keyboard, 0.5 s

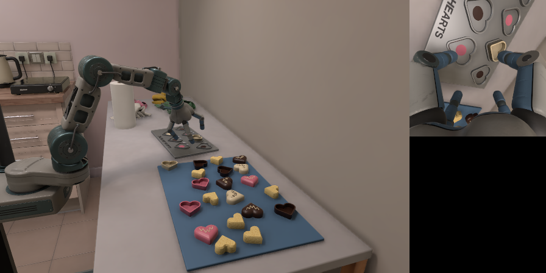R -68 423 1178, 27 88 39, 93 -34 14, 108, tips 0 -64 157, 63 0 157, 0 63 157, -64 0 158. Base. Camera 517, 0 35 94, 100 -1 0

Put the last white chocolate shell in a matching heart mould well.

> a60 f1 s112 k1 q26 j1
